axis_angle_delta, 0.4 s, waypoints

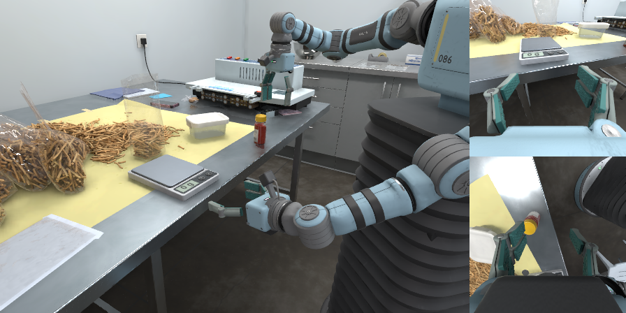R 310 -439 931, 0 -1 -100, -46 89 -1, 80. L 543 -90 789, 45 -87 -21, -89 -46 0, 100. Camera 687 508 1173, -22 -88 -41, -97 24 2

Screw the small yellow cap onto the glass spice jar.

right position: -0.1 0.0 0.2; rotation: 0.85 0.52 0.00 1.0
left position: 0.1 0.0 -0.1; rotation: 0.64 0.64 0.42 0.1
